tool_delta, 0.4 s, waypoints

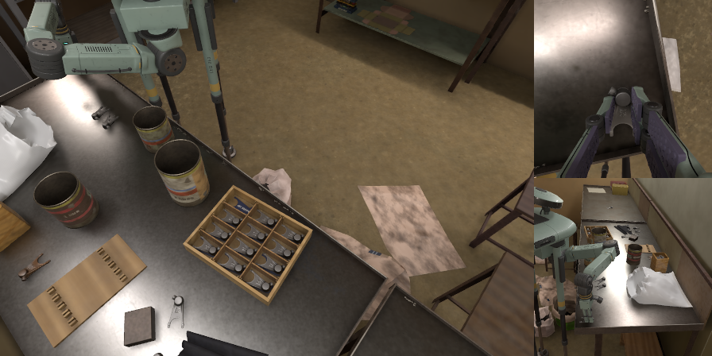R -825 807 1140, -12 99 -8, -57 0 82, 21. Base. Camera 840, -1 82 57, 100 1 0

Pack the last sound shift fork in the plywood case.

R503500480500500500495 B500500500
